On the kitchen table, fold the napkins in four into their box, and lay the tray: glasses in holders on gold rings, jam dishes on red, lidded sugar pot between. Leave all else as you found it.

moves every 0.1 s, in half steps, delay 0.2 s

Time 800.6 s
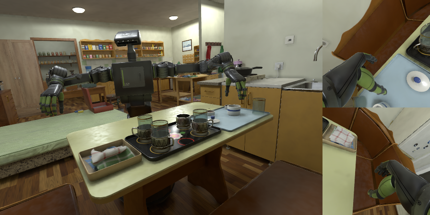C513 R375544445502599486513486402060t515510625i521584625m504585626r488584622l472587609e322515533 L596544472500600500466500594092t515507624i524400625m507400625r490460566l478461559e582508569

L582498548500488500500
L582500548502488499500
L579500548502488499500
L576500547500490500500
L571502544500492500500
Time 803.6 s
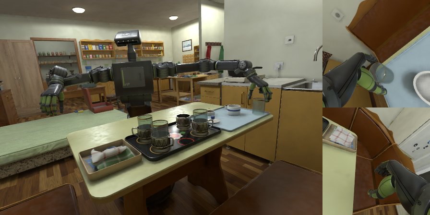C513 R375544445501599486513486402060t515510625i521584625m504585626r488584622l472587609e322515533 L642558500500600500450500586092t515507624i524400625m507400625r490460566l478461559e582505577

hold
hold
Lt500494500i500505500m500505500
hold
Lt500495500i500505500m500505500
Lt500495500i500505500m500505500
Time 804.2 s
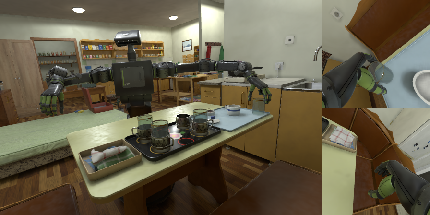C513 R375544445501599486513486402060t515510625i521584625m504585626r488584622l472587609e322515533 L642559500500600500450500586083t515502624i524404625m507404625r490460566l478461559e582505578

Lt500494500i500505500m500505500
Lt500494500i500505500m500505500
Lt500495500i500505500m500505500
Lt500495500i500505500m500505500
Lt500495500i500505500m500505500
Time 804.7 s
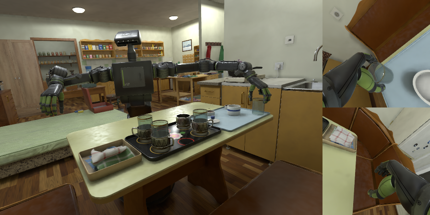C513 R375544445501599486513486402060t515510625i521584625m504585626r488584622l472587609e322515533 L642559500500600500449500586069t515495624i524411625m507411625r490460566l478461559e582505577

Lt500495500i500505500m500505500
Lt499500500i500501500m500501500
Lt500491500i500503500m500504499r500500499l501500499
Lt501482499i499507500m500507499r500500497l501500497
Lt502475497i499511499m500511498
Lr500500497l501500497
Lt501476497i499513499m500513498r500500497l501500498
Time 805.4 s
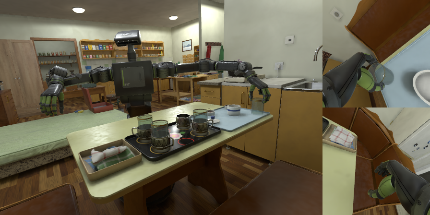C513 R375544445501599486513486402060t515510625i521584625m504585626r488584622l472587609e322515533 L642559500500600500450500586061t515491624i524415625m506414625r490460565l479461558e582505577

Ll500500498
Lr500500497l500500498
hold
Lr500499497l500499498
hold
L499494498
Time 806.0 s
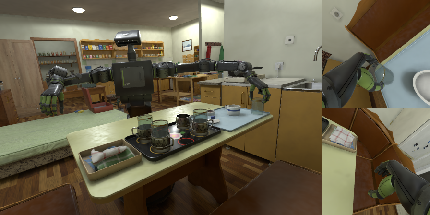C513 R375544445501599486513486402060t515510625i521584625m504585626r488584622l472587609e322515533 L642559500500600500449500586059t515490625i524416625m507415625r490460558l479460553e582505577

L499490498r500499498l500499498
L497480500
L498468501
L496458501r499498499
L494452500
L489446496
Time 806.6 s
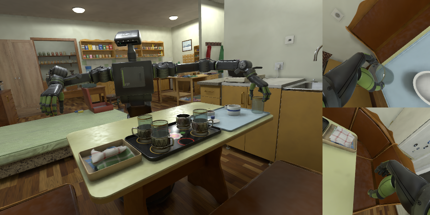C513 R375544445501599486513486402060t515510625i521584625m504585626r488584622l472587609e322515533 L642555500500600500449500586059t515490625i524416625m507415625r490459556l478459551e582504578

L481446493
L471448491
L461454489500502500500
L448466487500506500500e500498516
L434478483500508500500e500500518
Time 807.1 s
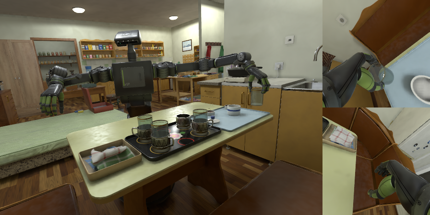C513 R375544445501599486513486402060t515510625i521584625m504585626r488584622l472587609e322515533 L639543498500600500449500586059t515490625i524416625m507415625r490457556l478459551e582503579

L423488479501510502500
L418494479500512503500
L416498480500512500500
L418496479500512500500
L418496479498512501500
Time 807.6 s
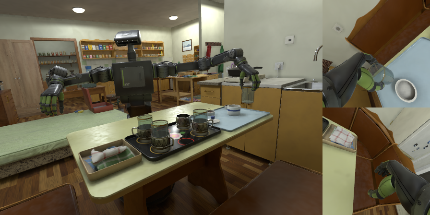C513 R375544445501599486513486402060t515510625i521584625m504585626r488584622l472587609e322515533 L621538493500600500456500590059t515490625i524416625m507415625r490457556l478459551e581502583

L416496478498512501500
L415496479500512500500
L415498479501512502500
L418498479501512502500
L419498478500512500500
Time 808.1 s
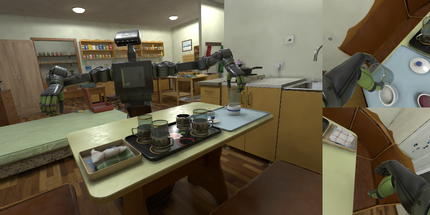C513 R375544445501599486513486402060t515510625i521584625m504585626r488584622l472587609e322515533 L599538487501600500466500594059t515490625i524416625m507415625r490457556l478459551e581501584

L418496479498512501500
L415498479498512501500
L415498479500512500500
L418496479501512502500
L419496478501512502500
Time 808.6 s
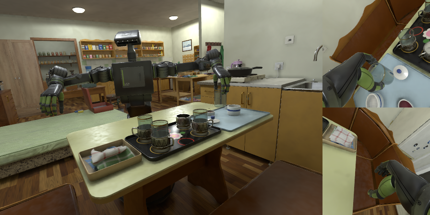C513 R375544445501599486513486402060t515510625i521584625m504585626r488584622l472587609e322515533 L577538481500600500477500597059t515490625i524416625m507415625r490457556l478459551e582503579

L419496478500512500500
L418498479500512500500
L415498479500512500500
L415498479498512501500e492514443
L419498481498512501500e491512447
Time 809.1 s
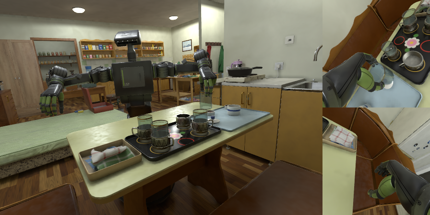C513 R375544445501599486513486402060t515510625i521584625m504585626r488584622l472587609e322515533 L553538475500600501489499599059t515490625i524416625m507415625r490457556l478459551e581509564

L428498481500510500500e488510444
L434502483500508500500
L447502485500506500500
L457506490
L467506489
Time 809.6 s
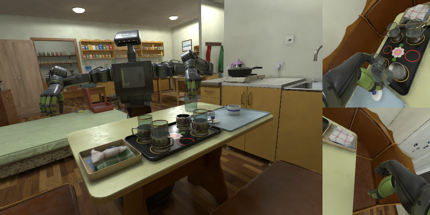C513 R374544445501599486513486402060t515510625i521584625m504585626r488584622l472587609e322516533 L534539469500600500497500600059t515490625i524416625m507415625r490457556l478459551e579511552

L472508493
L480506496
L487502498t502476496
L493500498
hold
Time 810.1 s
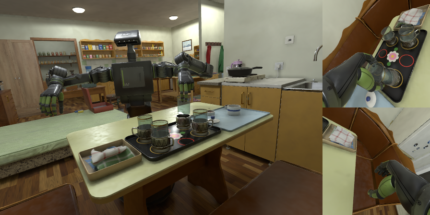C513 R374544445502599486513486402060t515510625i521584625m504585626r488584622l472587609e322516533 L526541466500600500499500600059t515490625i524416625m507415625r490457556l478459551e576514545

L500498503
hold
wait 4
L503498503
hold
hold
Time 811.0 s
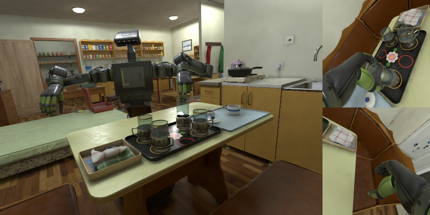C513 R374544445502599486513486402060t515510625i521584625m504585626r488584622l472587609e322516533 L525541466500600500499500600059t516490624i524416625m507415625r490457556l478459551e576514544

hold
L498498501
L498502501
L498506501
L500508503
L500508503
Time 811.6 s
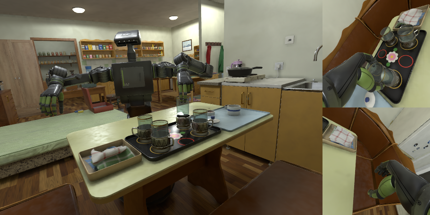C513 R374544445502599486513486402060t515510625i521584625m504585626r488584622l472587609e322516533 L525542466500600500499500600059t516490624i524416625m507415625r490457556l478459551e576514544

L500508503
L500508503
L500508503
L498508501
L498508501
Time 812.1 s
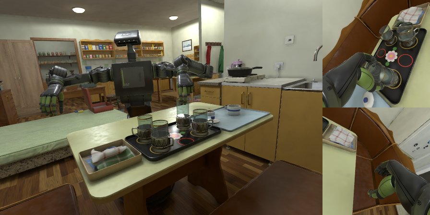C513 R374544445502599486513486402060t515510625i521584625m504585626r488584622l472587609e322516533 L525545466500600501499499600059t516490624i524416625m507415625r490457556l478459551e576515545

L500508503
L501508502
L501508502
L500510503
L500510503
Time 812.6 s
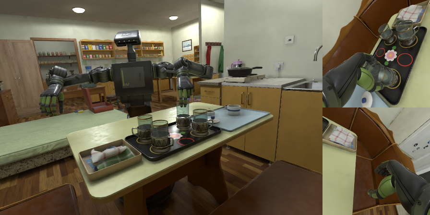C513 R374544445502599486513486402060t515510625i521584625m504585626r488584622l472587609e322516533 L525548466500600500499500600059t516490624i524416625m507415625r490457556l478459551e576516545

L500508503
L500508503
L500510503
L498510501
L498508501
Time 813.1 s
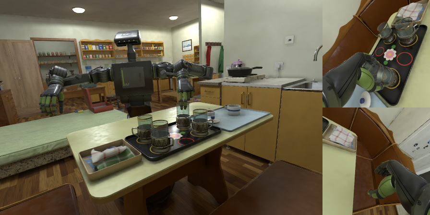C513 R374544445502599486513486402060t515510625i521584625m504585626r488584622l472587609e322516533 L525551466500600500499500600059t516490624i524416625m507415625r490457556l478459551e576517546

L501506502
L501506502
L500504503
L500502503
L500502503
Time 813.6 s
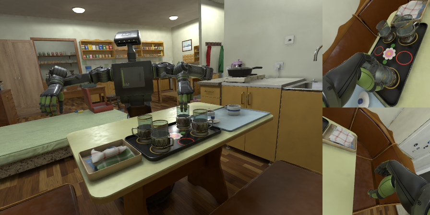C513 R374544445502599486513486402060t515510625i521584625m504585626r488584622l472587609e322516533 L525554466500600500499500600059t516490624i524416625m507415625r490457556l478459551e576517546

hold
L498502501
L500502500
L501504502
L500498503
